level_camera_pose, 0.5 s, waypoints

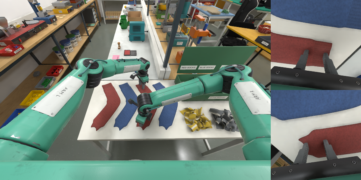R 46 617 278, 0 100 0, 45 0 89, 42. L 51 614 582, 0 100 0, -44 0 90, 40. Base. Head 0 49. Camera 632, 0 75 66, 100 0 0
R511654319500600500545500589042 L513654396500600500456500590040 B500500500 E500500

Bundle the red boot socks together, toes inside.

R511655319500600500545500589026
